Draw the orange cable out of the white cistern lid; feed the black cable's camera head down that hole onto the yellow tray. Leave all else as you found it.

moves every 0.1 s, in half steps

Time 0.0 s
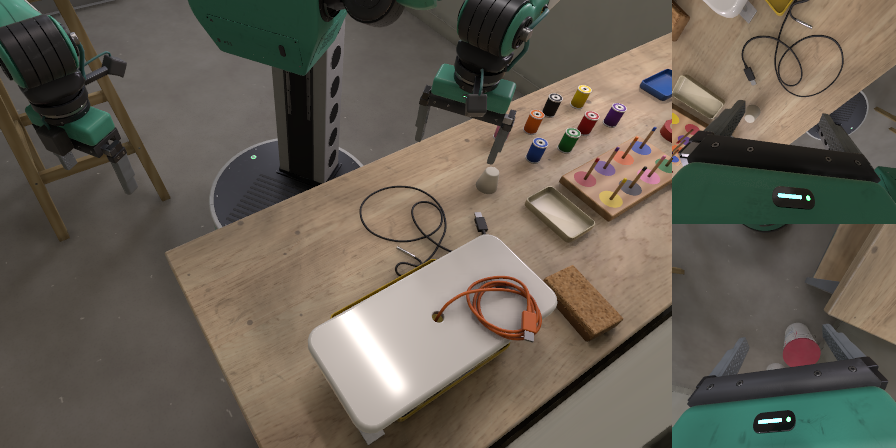C552 R410637381499600500591500459110e354593454 L553631395501600500409500541110e611567467

R499498503 L499498503500500500460
L500498494500500500460
L498496479500500500460
L496492452500502500466
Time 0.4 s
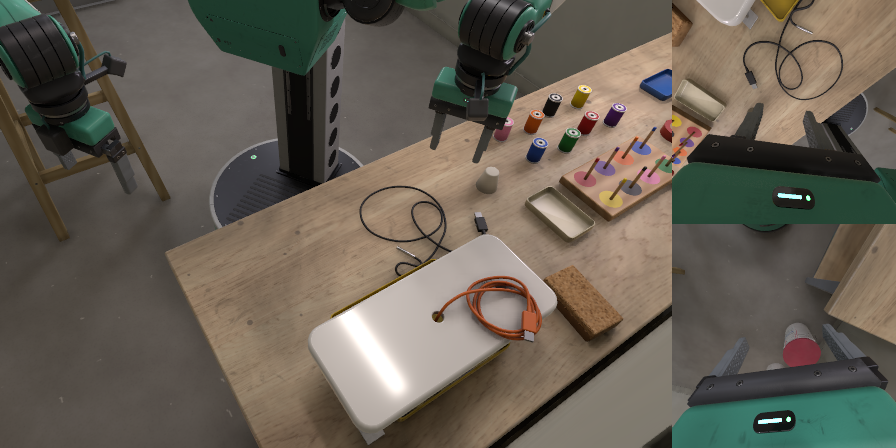C552 R410637381499600500591501459110e354593454 L552631391500600500409500542050e610568464

L495490424500504500500
L494490405500506500500e483520414
L494490399498506501500e470506415
L496488398498504501500e460490421
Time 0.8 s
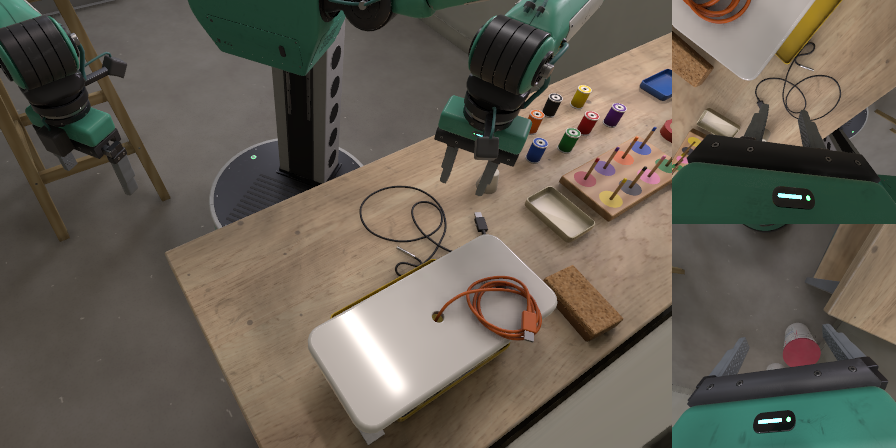C552 R410637380499600500591501459110e354593454 L551629370500600501411500545044e607571447

L496486398498504501500e450476423
L494486395497506499500
L494486395497506499500
L495486396498504501500
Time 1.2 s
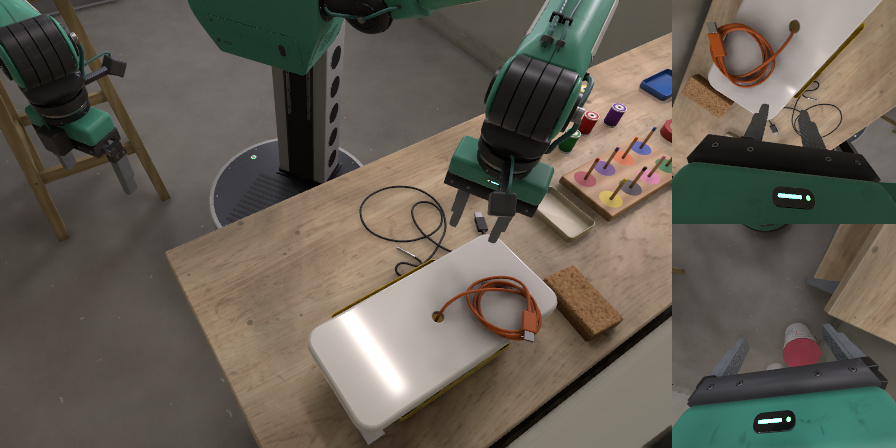C552 R410637381499600500591501459110e354593454 L550626347501600501413500549044e594565431

L495486401496504501500
L494488421496504500500
L496490446497504499500
L498492473
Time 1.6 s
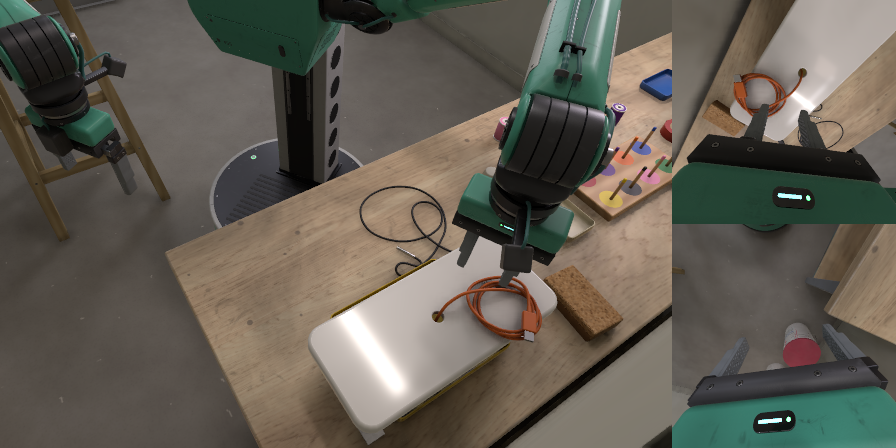C552 R410637381499600500591501459110e354593454 L549625331500600501414500551044e582563419

L499494492
L498496501
hold
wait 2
L500496504
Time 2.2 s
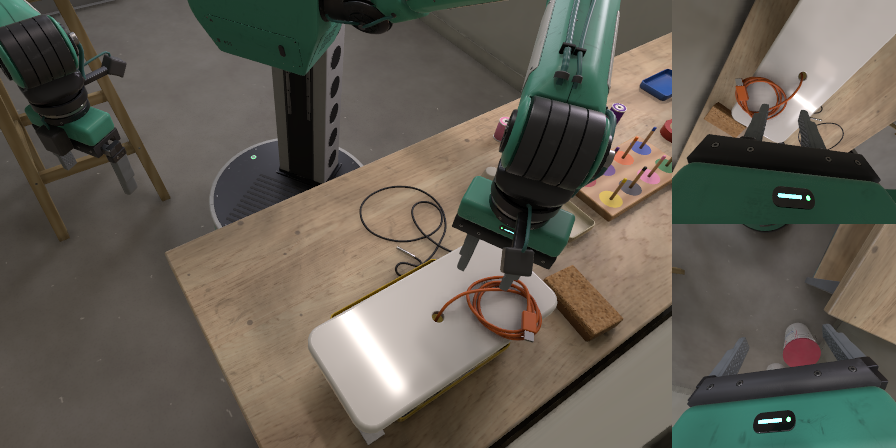C552 R410637381499600500591501459110e354593454 L549625330500600500414500551044e581563418

L500494506
L500494506
hold
hold
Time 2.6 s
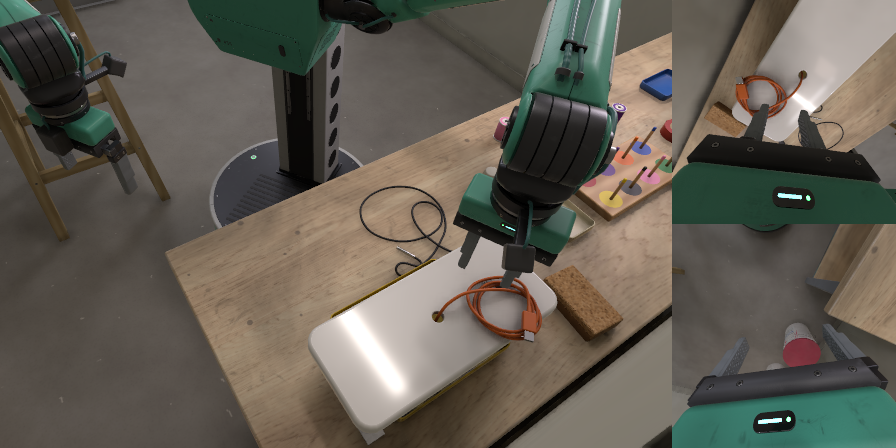C552 R410637381499600500591501459110e354593454 L549624331500600500414500551044e581562419

L499508503
L500520504500502500500
L501536504500504500500
L503550503498504501500
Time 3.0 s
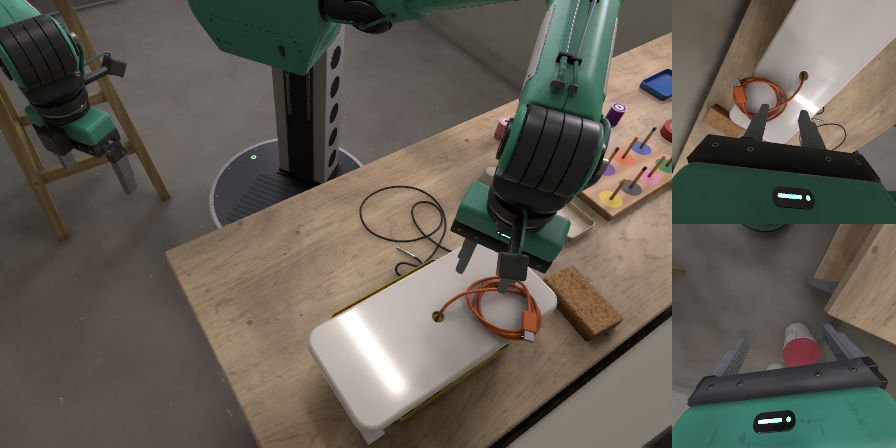C552 R410637381499600500591501459110e354593454 L550629331500600500415500552044e582564418

L503552503498504501500
L501546504
L499536503
L499528503
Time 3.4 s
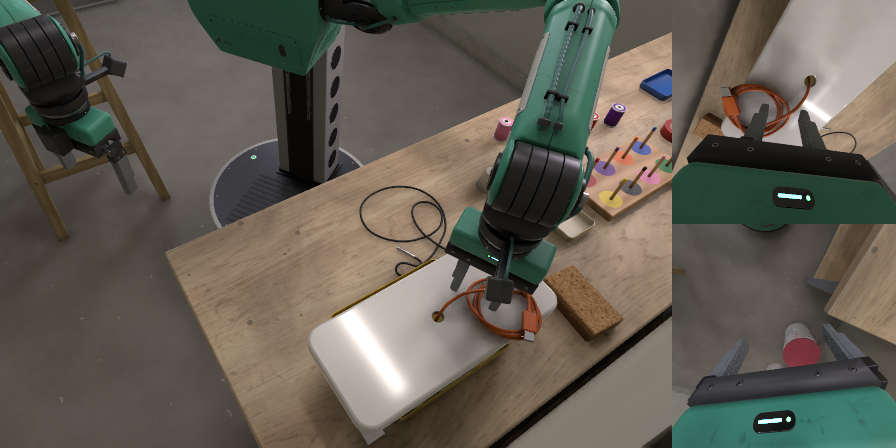C552 R410637381499600500591501459110e354593454 L550640331500600500416500554044e584568417

L499520503
L499512503
hold
L500502504
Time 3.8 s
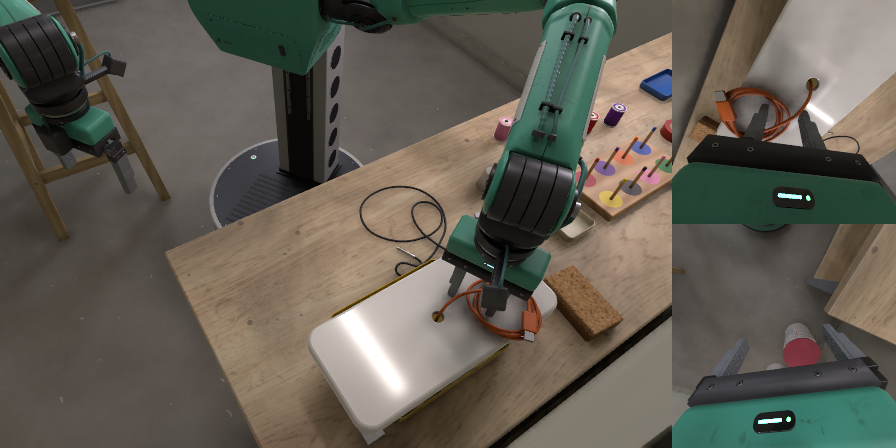C552 R410637381499600500591500459110e354593454 L550643331500600499416500554045e584569416

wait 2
L500500504
L500498504500500500460
L500498504500500500460
L499498503500500500468
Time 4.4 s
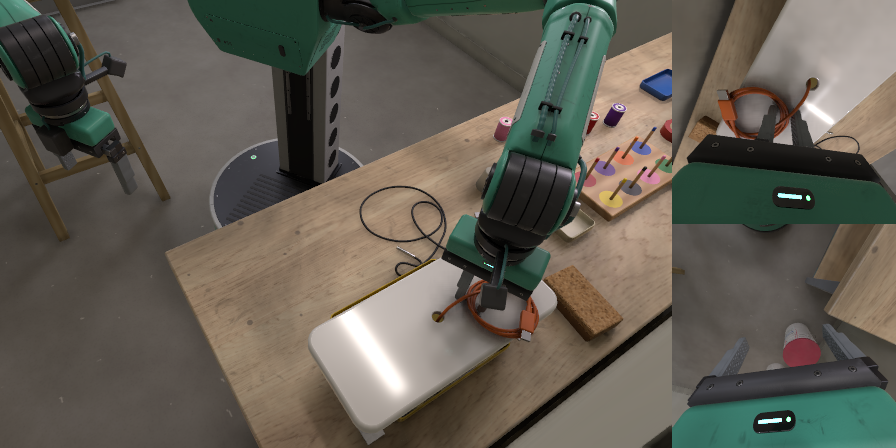C552 R410637381499600500591501459110e354593454 L550643331500600499416501554012e584569417

hold
L499496503
L499490503
L496482501
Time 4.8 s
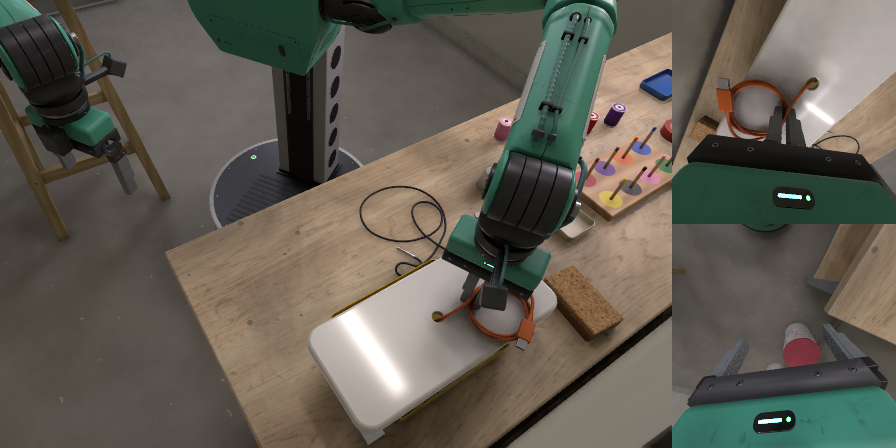C552 R410637381499600500591501459110e354593454 L550642331500600500416500554007e584569417

L491466499
L488452498e478480494
L488442496e474476495
L488436498
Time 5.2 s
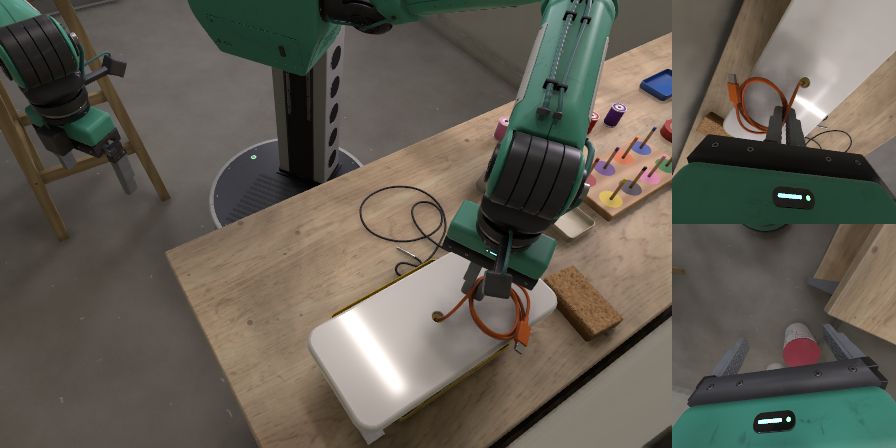C552 R410637381499600500591501459110e354593454 L548634330500600500416500554007e581565417

L491432499
L493430499
L496426501
L497422503
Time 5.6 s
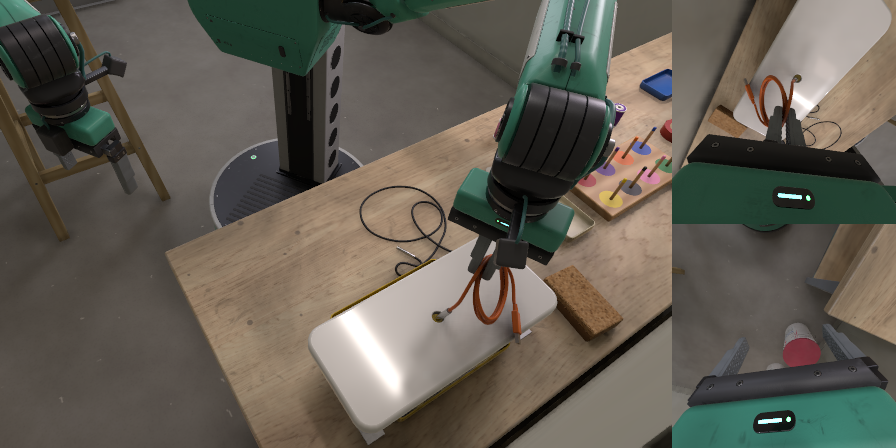C552 R410637381499600500591501459110e354593454 L547619329500600500416500554007e578560418

L499424503
L499434503
L499450503
L499468503
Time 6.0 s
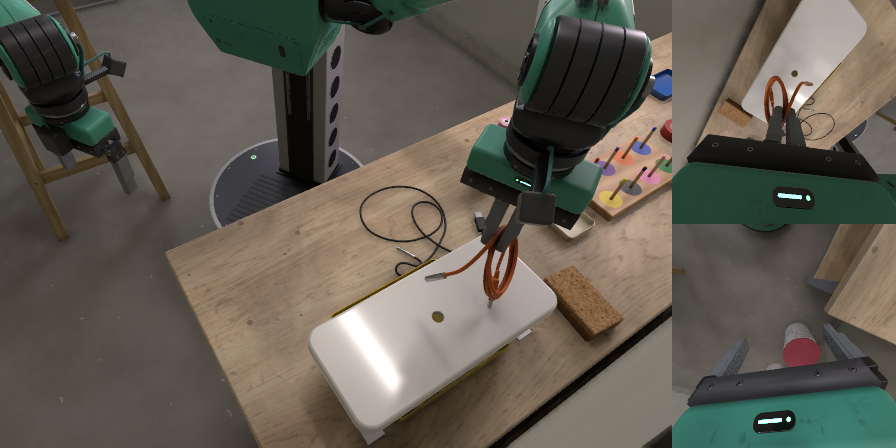C552 R410637381499600500591501459110e354593454 L547605329500600500416500554007e575556419

L499484503
hold
hold
hold
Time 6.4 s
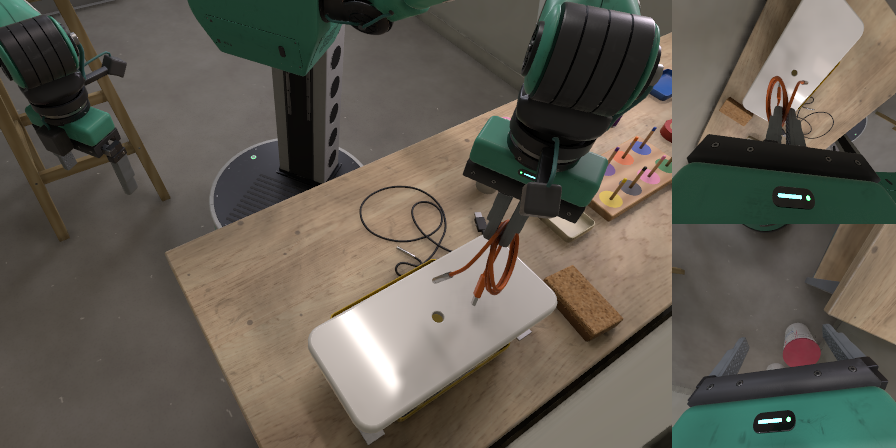C552 R410637381499600500591501459110e354593454 L547603329500600500416500554007e575556419

hold
hold
hold
hold
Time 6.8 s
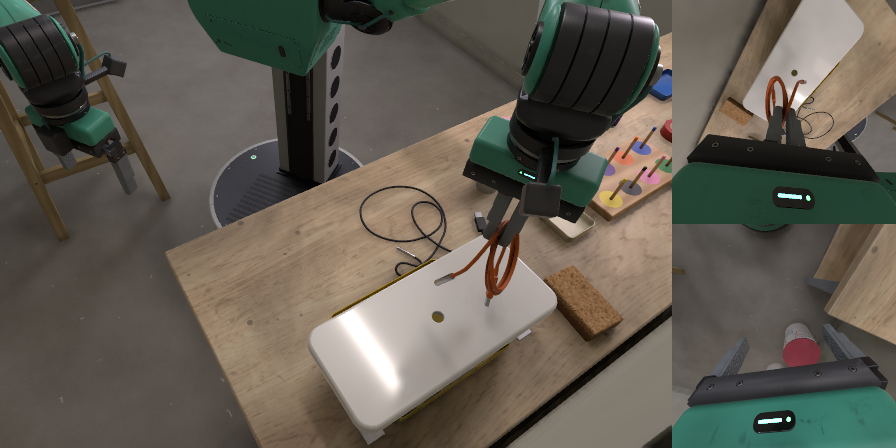C552 R410637381499600500591501459110e354593454 L547603329500600500416500554007e575556419

L500496504
hold
hold
hold
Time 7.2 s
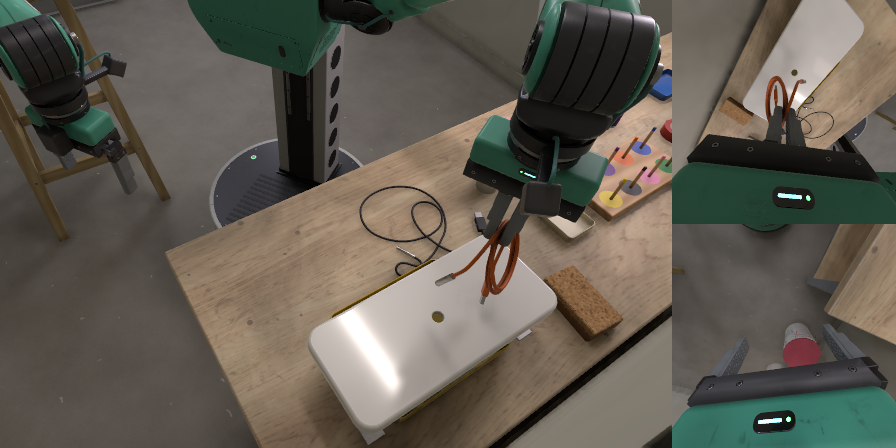C552 R410637381499600500591501459110e354593454 L547603329500600500416500554007e575556419

hold
hold
hold
hold
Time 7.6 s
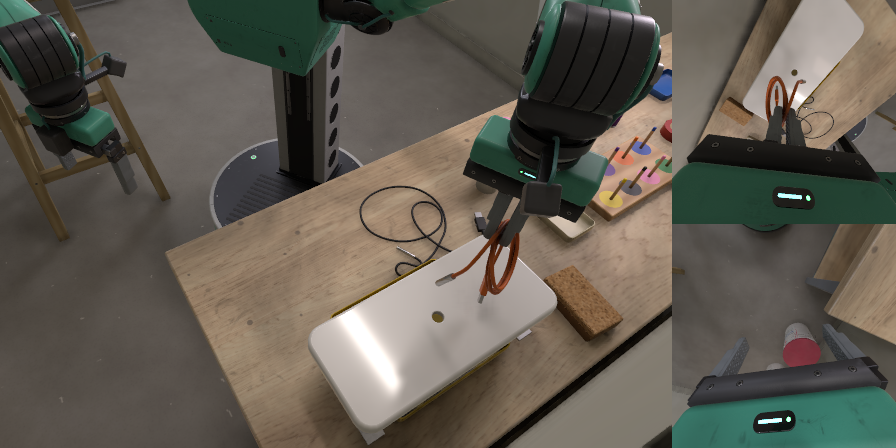C552 R410637381499600500591501459110e354593454 L547603329500600500416500554007e575556419

L485498506
L468498506500502500500
L442496510
L419496513500502500500
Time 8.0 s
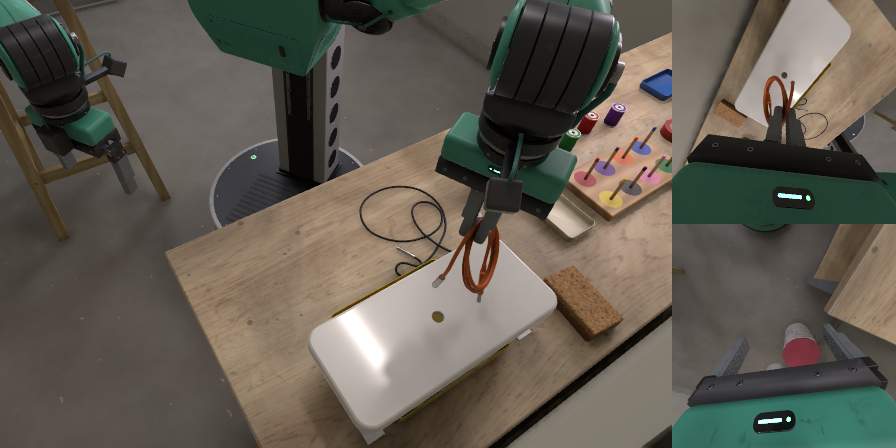C552 R410637381499600500591501459110e354593454 L538603330500600500416501555007e572555418

L407496516
L403496517501502502500e463494478
L402496518501504502500e464500474
L403498515e464510469
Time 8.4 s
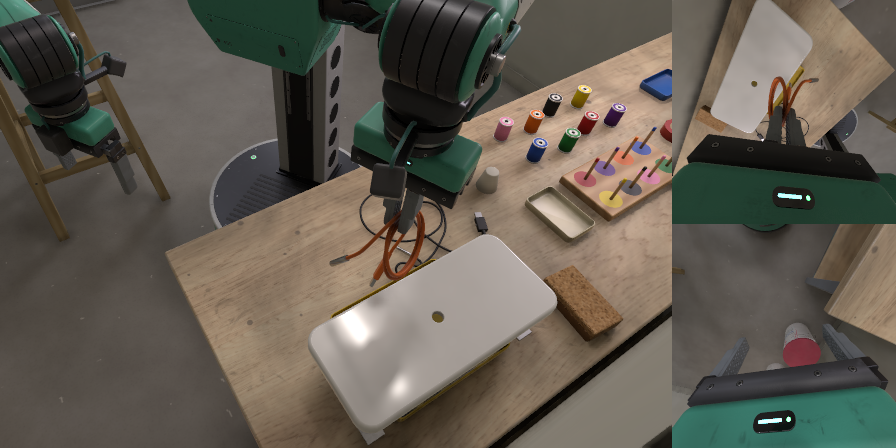C552 R410637381499600500591501459110e354593454 L516603333500600500417500556007e565552415

L403496515500502500500e461514468
L405498515500502500500e458512470
L403502517499504503500e457514468
L407512516e457518468
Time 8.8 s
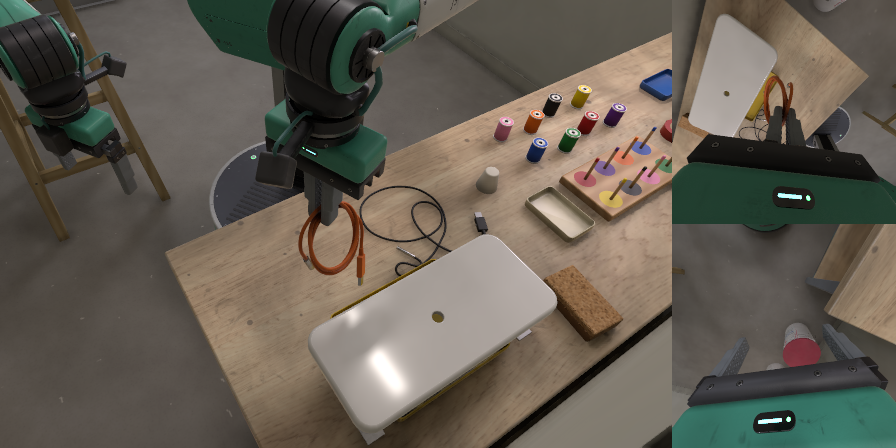C552 R410637381499600500591501459110e354593454 L495604336500600500419500558007e557554409

L424534513500502500500e460518471
L440554511500504500500
L462566509
L481574506
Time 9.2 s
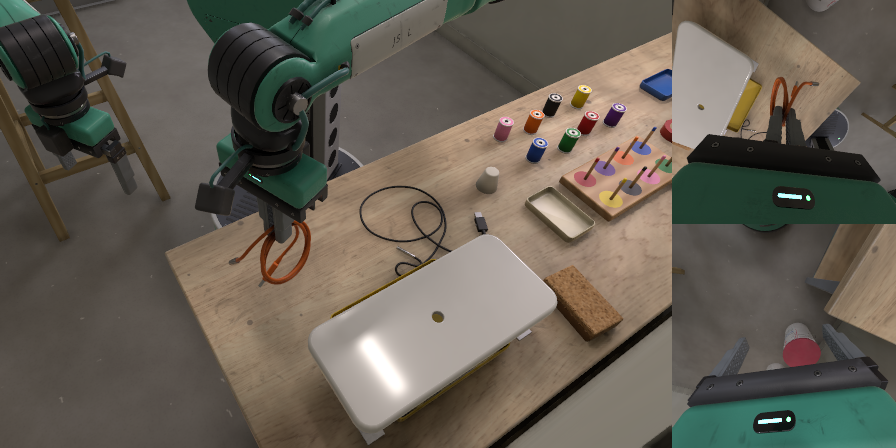C552 R410637381499600500591501459110e354593454 L484617337500600500420500559007e551558404

L493576505500502500500
L496576506500504500500
L492572507
L487568512
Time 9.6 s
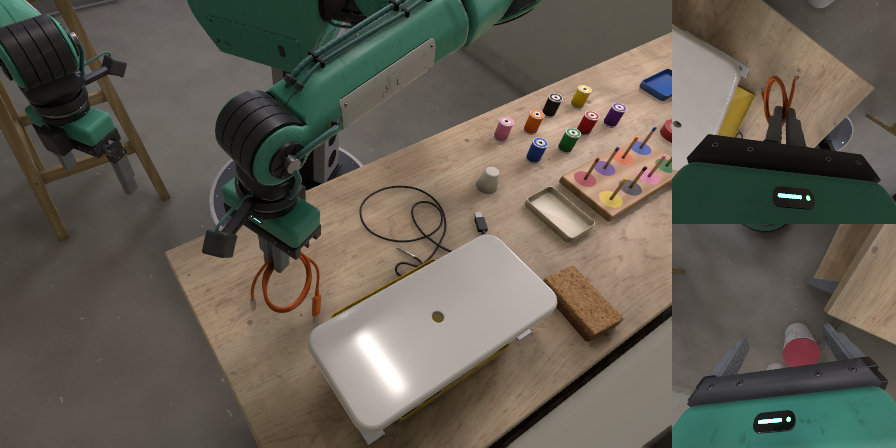C552 R410637381499600500591501459110e354593454 L483634338500600500421500561007e552563401

L483562517
L478556522
L474552521
L472550522
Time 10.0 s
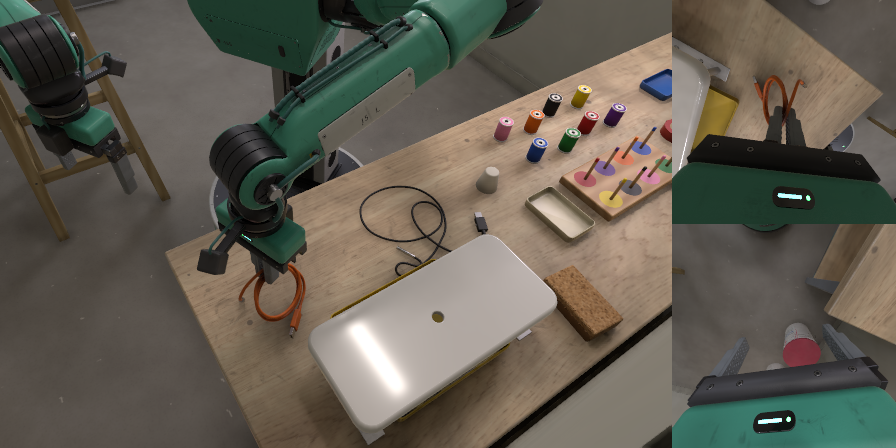C552 R410637381499600500591501459110e354593454 L478647342500600500421500561007e550566398

L471548525
L471550525
L475548523
L476544520
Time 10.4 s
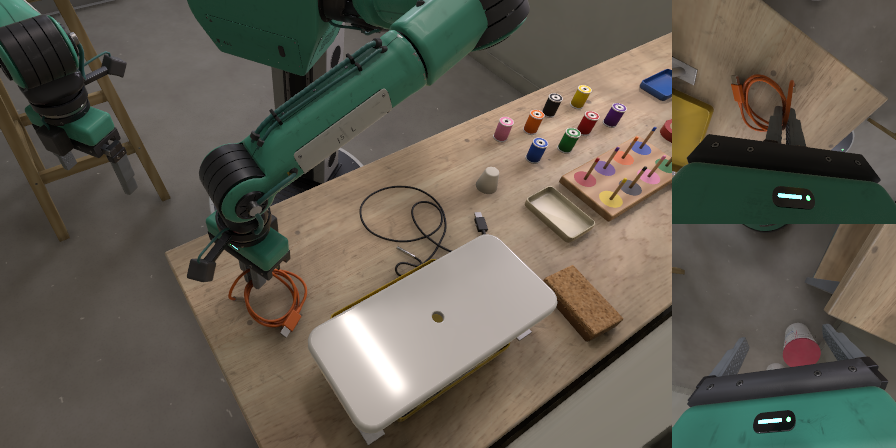C552 R410637381499600500591501459110e354593454 L472658347500600500421500561007e546569396

L481530516
L487518512500500500532
L494508507
hold
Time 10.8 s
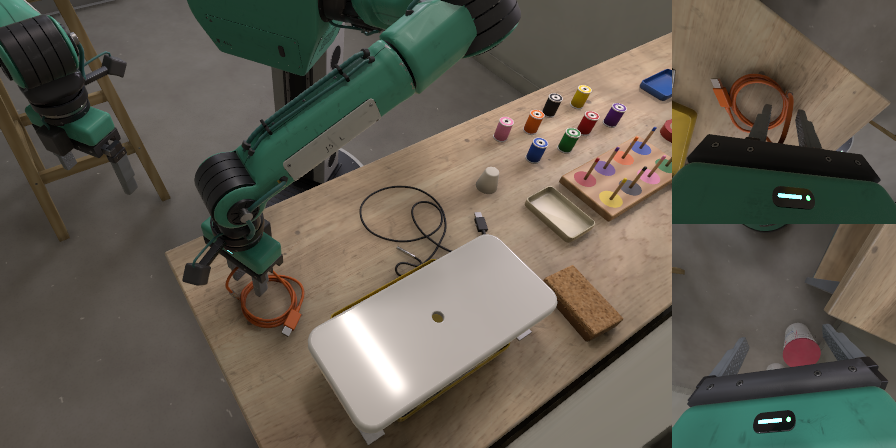C552 R410637381499600500591501459110e354593454 L470662348500600500421500561039e543571394

hold
hold
hold
hold
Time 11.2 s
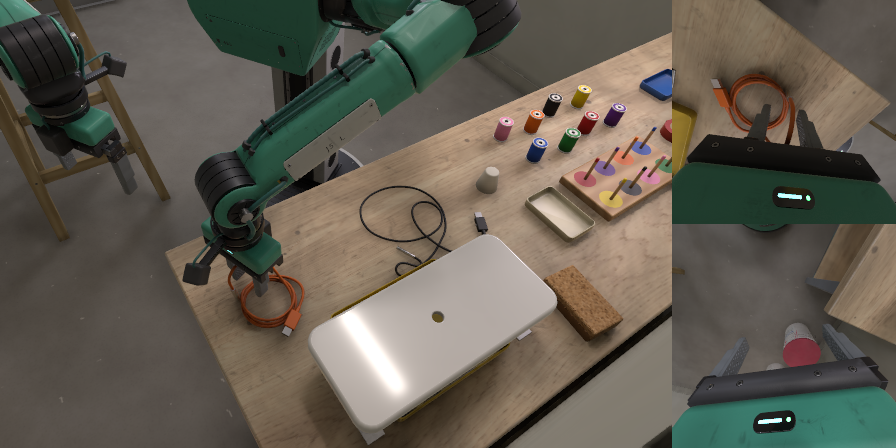C552 R410637381499600500591501459110e354593454 L470662348500600500421500561039e543571394

hold
hold
L502482506500498500500
L504464509500492500500
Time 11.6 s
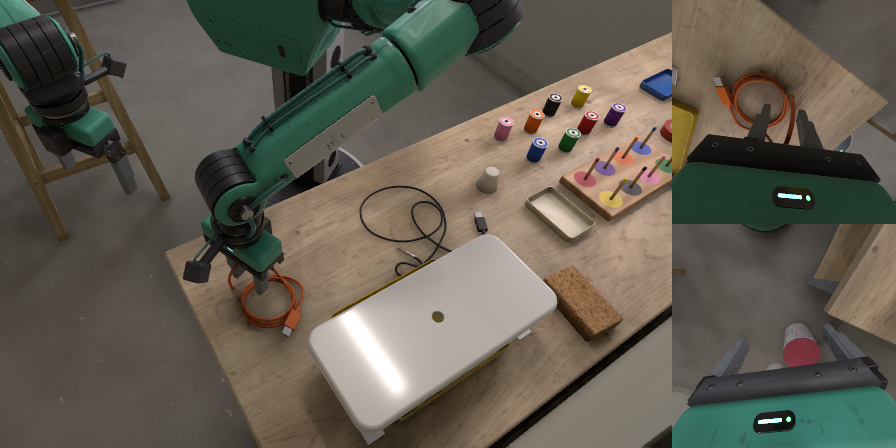C552 R410637381499600500591501459110e354593454 L470660349500600500420500560039e544570395

L512438519498484501500
L521422530500476500500
L533424545500468500500
L541440553500464500480
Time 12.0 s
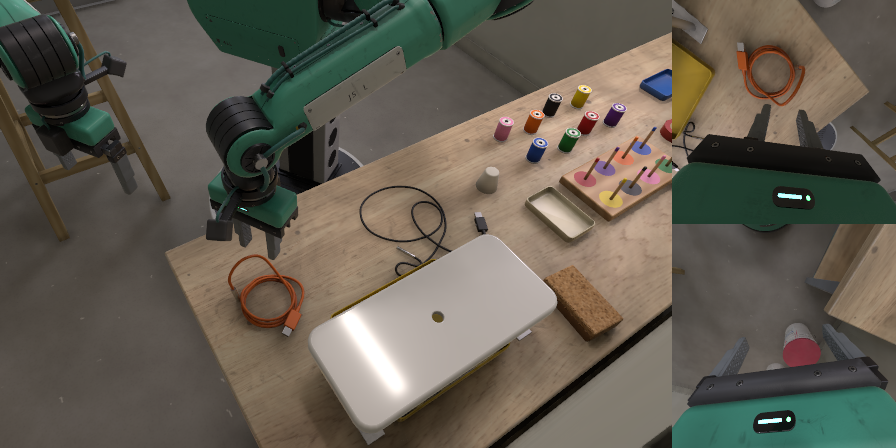C552 R410637381499600500591500459110e354593454 L476645356500600499409500542039e551562401

L547462548502464499500
L550476538502464499500
L553490526502462499500
L554500517500462500500
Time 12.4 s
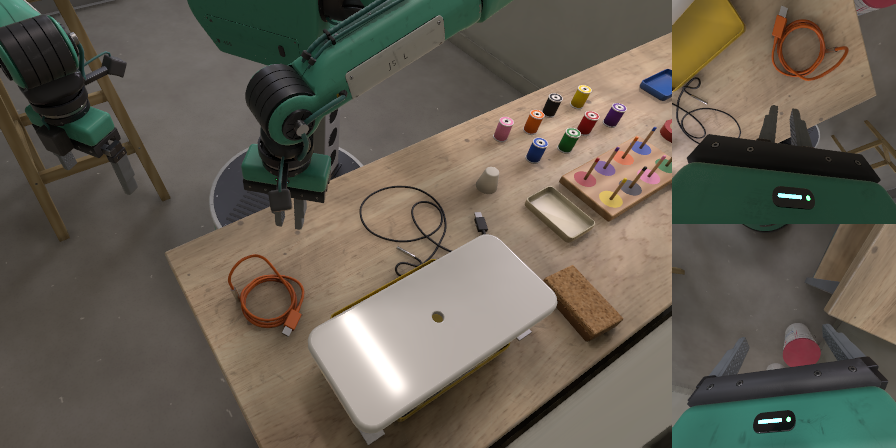C552 R410637381499600500591500459110e354593454 L487641363500600500401500515019e562558409

L555506513500464500500
L556508510502464499500
L556508510502462499500
L555510508499462498500
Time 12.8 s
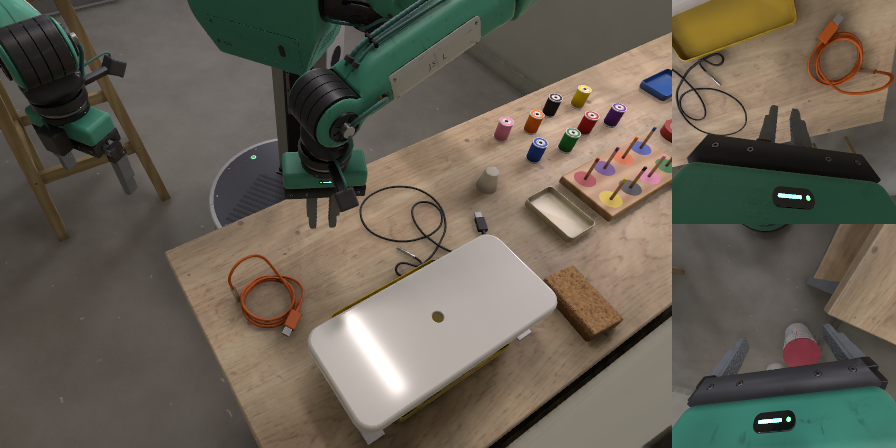C552 R410637381499600500591501459110e354593454 L500643364500600500401500487019e572559414

L555510508499464498500
L555508508500464500500e540518519
L558508509500464500500
L558510509502464499500
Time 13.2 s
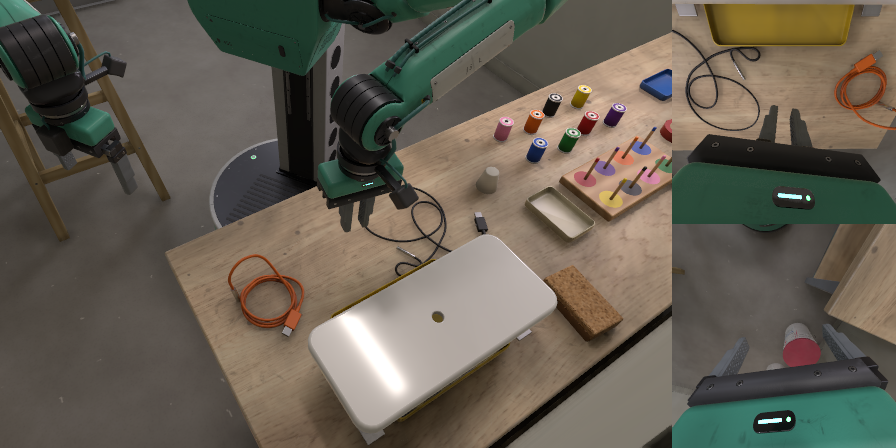C552 R410637381499600500591501459110e354593454 L513646366499600500408499460019e582562420

L555510508501464497500
L555510508499462498500
L556508510500462500500
L556508510500464500500
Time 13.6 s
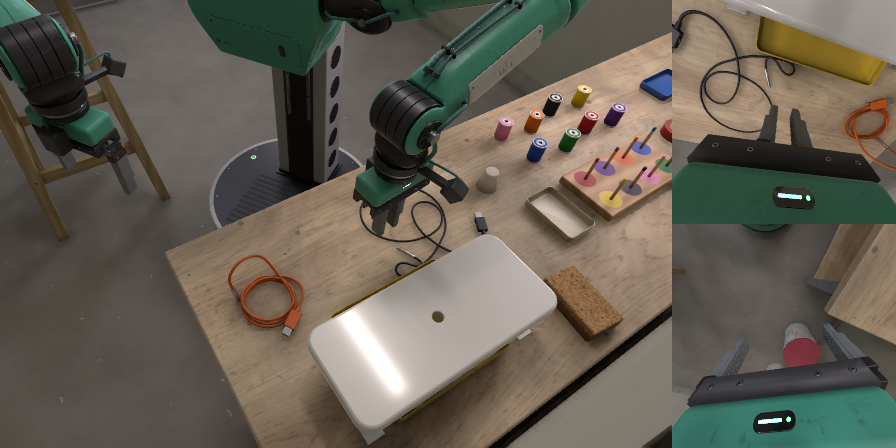C552 R410637381499600500591500459110e354593454 L525648367499600500423500436019e591566426

L553508509499466498500
L548508507499468498500
L535504506502474499500
L524502506502484499500
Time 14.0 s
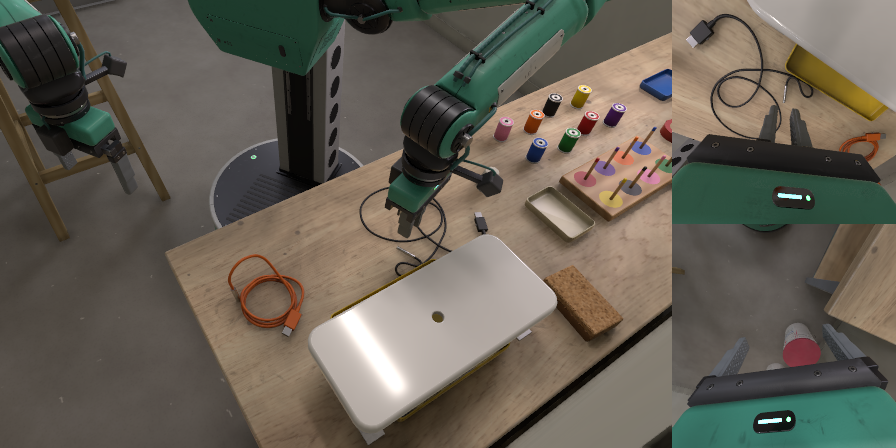C552 R410637381499600500591501459110e354593454 L534650368500600500439500421019e597570431

hold
hold
L499498503
hold
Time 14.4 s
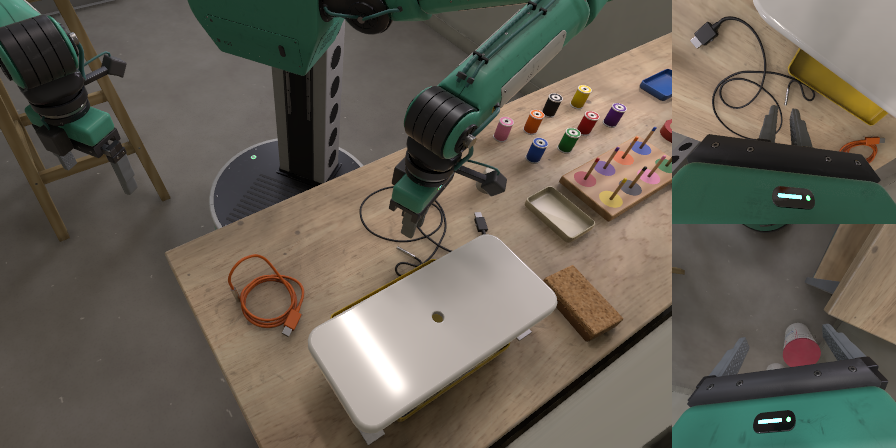C552 R410637381499600500591501459110e354593454 L535650368500600501440500420019e598571432

L501498502500500500497
L501506502
L500516500
L499530498
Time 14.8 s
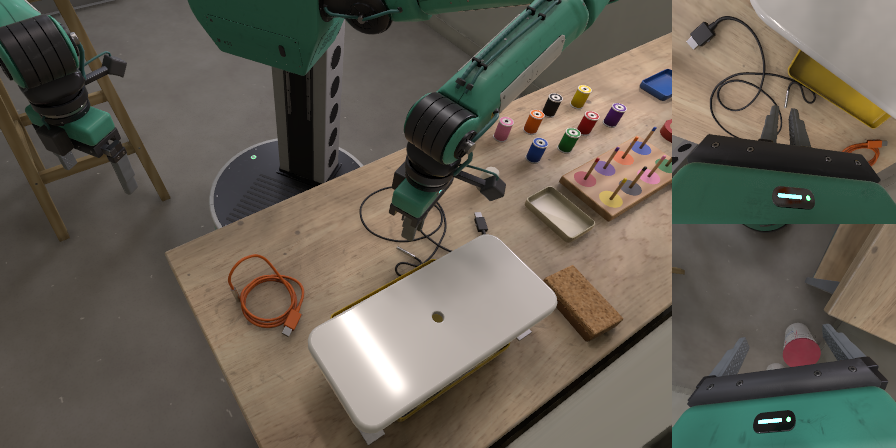C552 R410637381499600500591501459110e354593454 L535653367500600501440501420016e598571431

L500540496
L501542497
L500538500
L499532503
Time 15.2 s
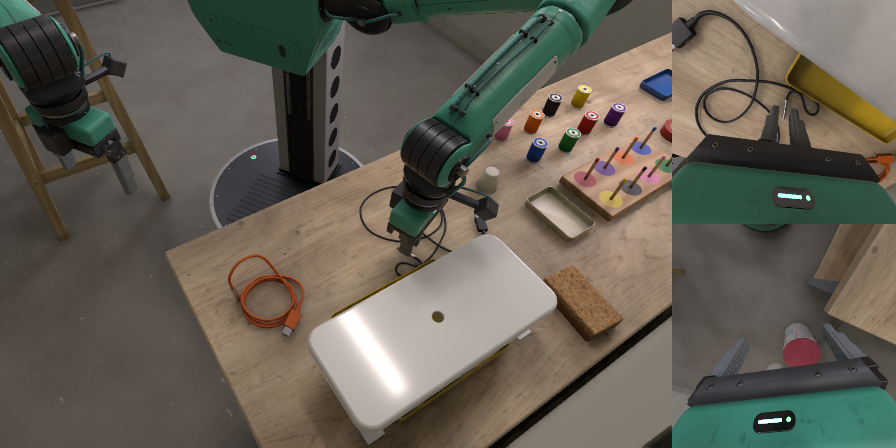C552 R410637381499600500591501459110e354593454 L535663367500600501440501420016e597574428

L499526503
L501516502
L501508502498498501500
L499502503
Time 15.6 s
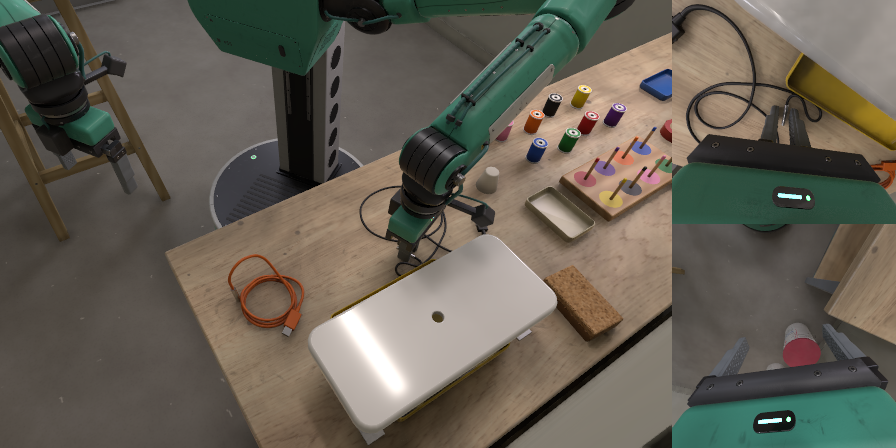C552 R410637381499600500591500459110e354593454 L535666366500600500440500420016e597575427

hold
hold
L499500503
L499498503500500500484
hold
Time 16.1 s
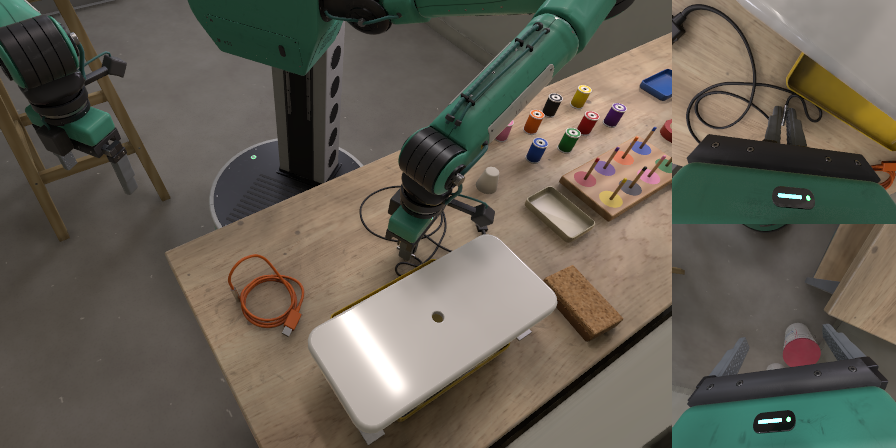C552 R410637381499600500591501459110e354593454 L535666366500600500440500420004e597575427

hold
hold
hold
L492498501500498500500
L483496500500494500500
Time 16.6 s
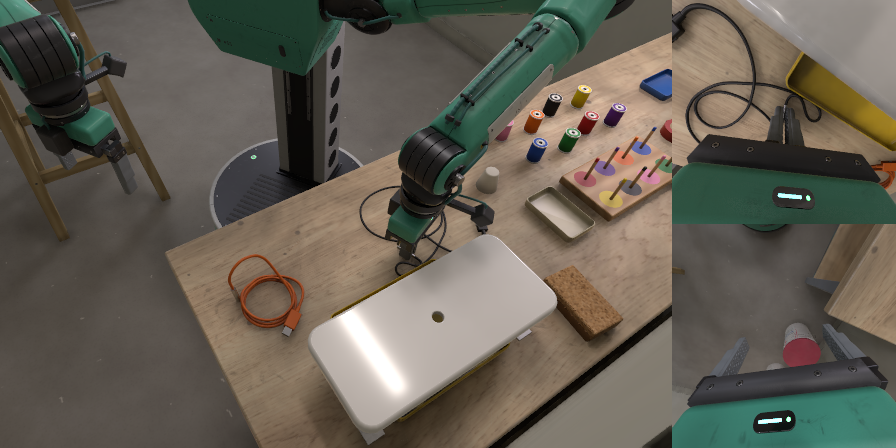C552 R410637381499600500591501459110e354593454 L535666366500600500441500419004e596574427

L467496498500488500500
L454494497500484500500
L447494496500480500500
L443494497500478500500
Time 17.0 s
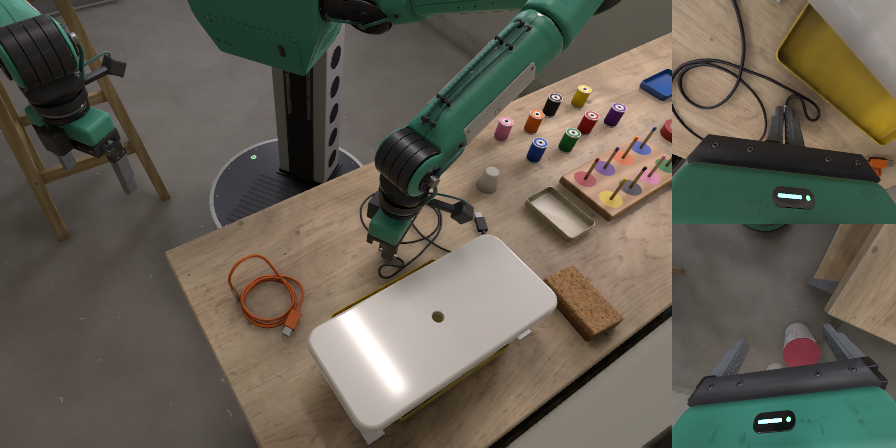C552 R410637381499600500591501459110e354593454 L526666365501600501451501413004e588569421

L441496498498480501500
L440498500498480501500
L441498502501478502500
L441498504501478502500
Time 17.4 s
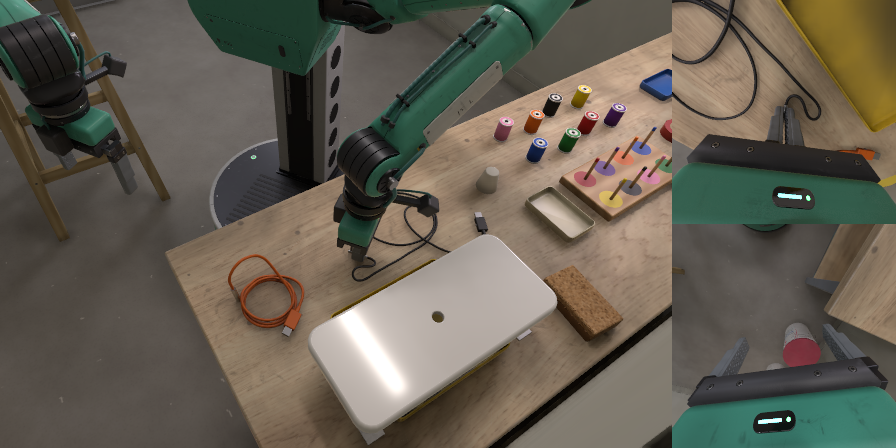C552 R410637381499600500591501459110e354593454 L513666365500600500465501406004e577564414

L446498504500480500500
L449498503498482501500
L460498503498488501500
L477498503500492500500
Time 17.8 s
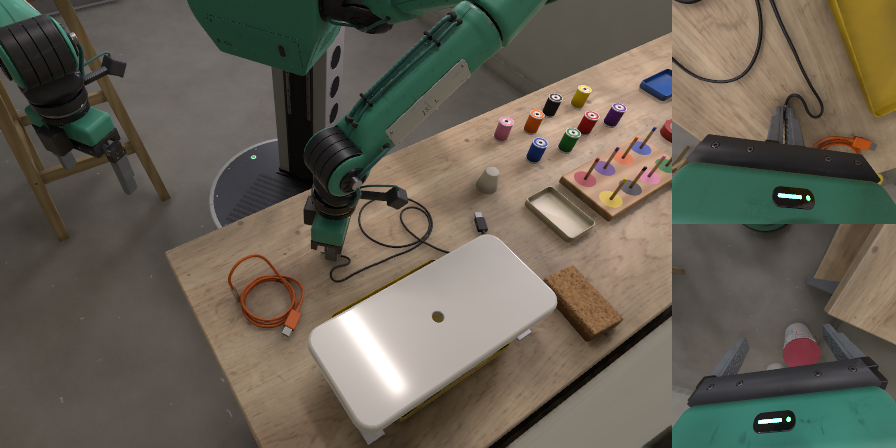C552 R410637381499600500591501459110e354593454 L502666365501600500478500402004e567560410

L490498502
hold
L499496503
hold
R499498503500500500460 L499498503500500500510
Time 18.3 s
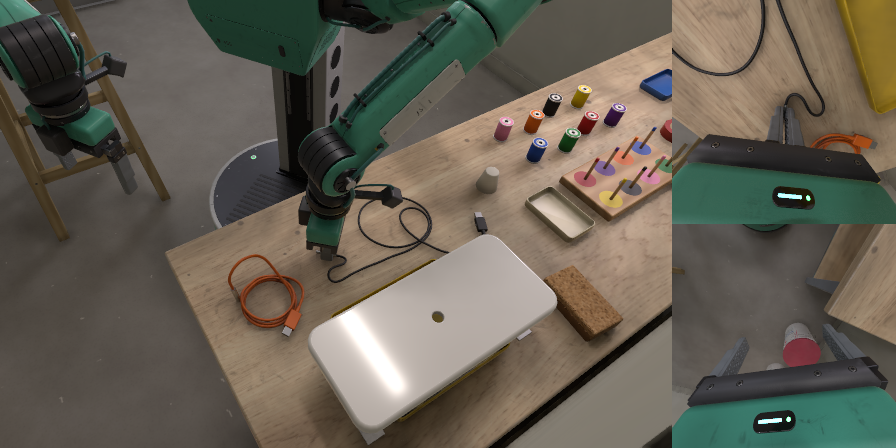C552 R410637381499600500591501459110e354593454 L501666365500600500480500402004e566560409

R507500501501504497460
R520502501502510495460 L499496503
R538504498504518490460 L499486503499498503500
R552506496507524484460 L499476503498494505500
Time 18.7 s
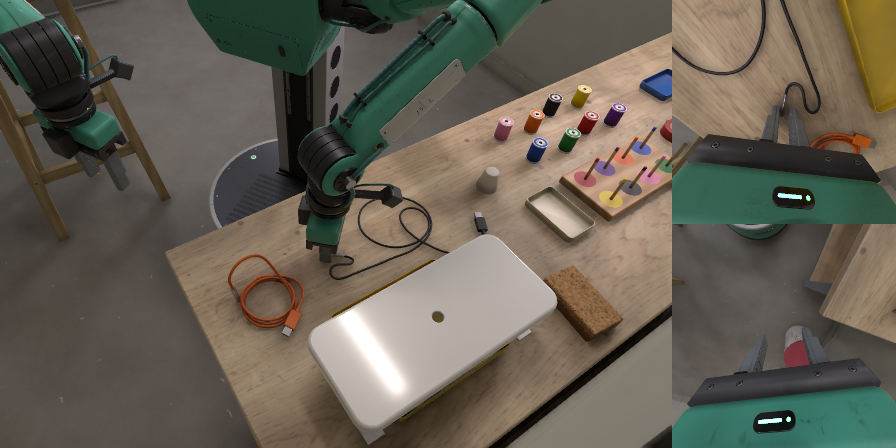C552 R415638380504600502588498452042e356594452 L501665365500600500480500402014e566560410

R563508496510526481478 L502470499497490510500
R565510496510528481500 L504466499499484513500
R567508495510530481500 L505468496499480518500
R567508495509530479500 L506474493497478519500
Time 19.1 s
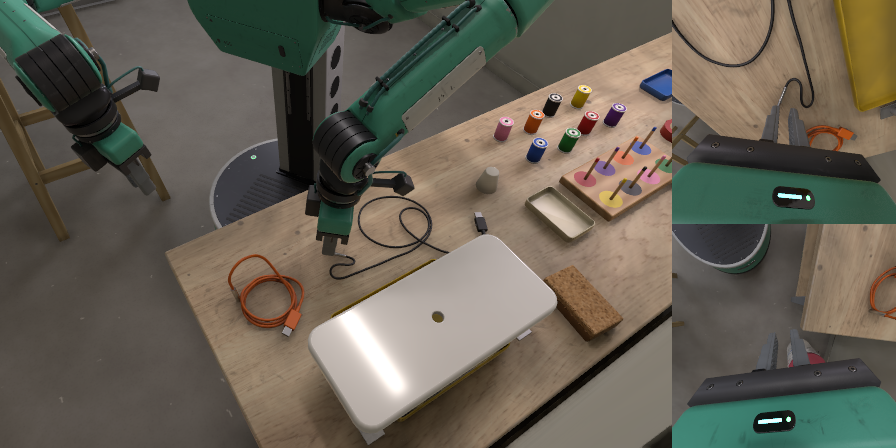C552 R429640378519598507575490434020e362599448 L501658364490599498491497400014e574560414

R566510493509530479500 L509482494497478519500
R566508493507530480500 L510486494497478520500
R566508493508530482500 L510488492497478520500
R566506493510530481500 L512490491497478520500
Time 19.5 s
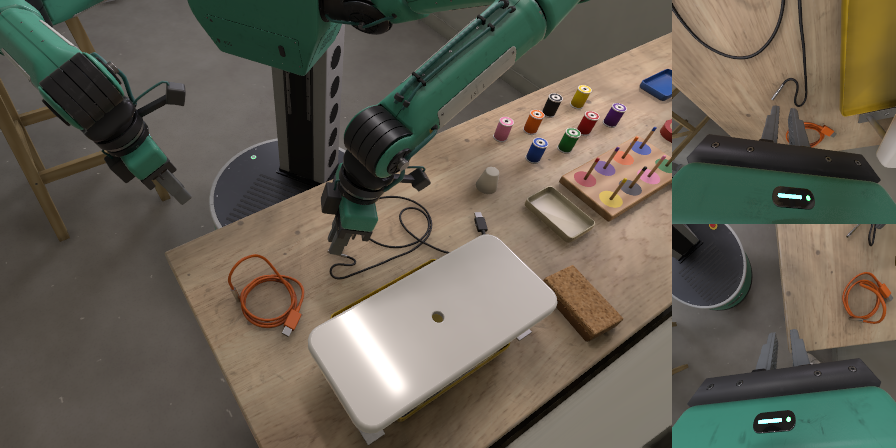C552 R444642376534594507556486418020e367604445 L504655362475597493509495401014e584565420

R565508491509530479500 L512490491497478519500
R565508491509530479500 L511490489495476519500
R564506494509528479500 L512492491495478519500
R564506494510528481500 L512492491497478520500
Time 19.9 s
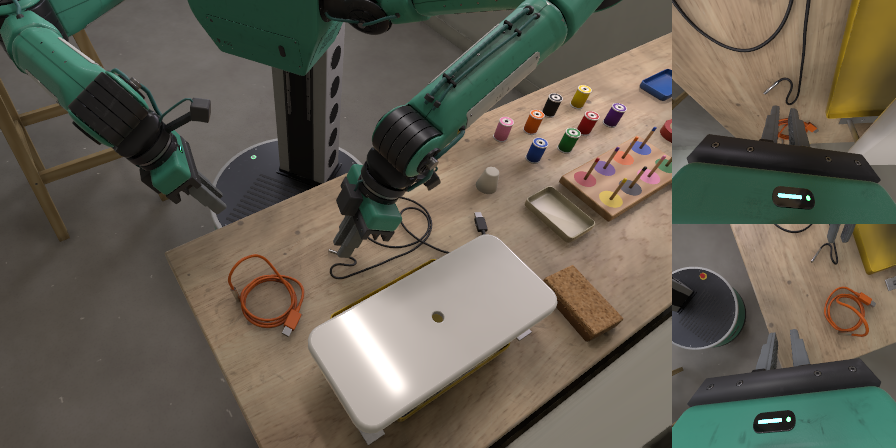C552 R458644374549587505534486407020e372610442 L506654359463592485527495404014e593571425

R565506491508530482500 L512490491497478520500
R565506489507530480500 L512490491497478519500
R567508490509530479500 L512490491496480517500
R569512490510530481500 L510492492498482516500
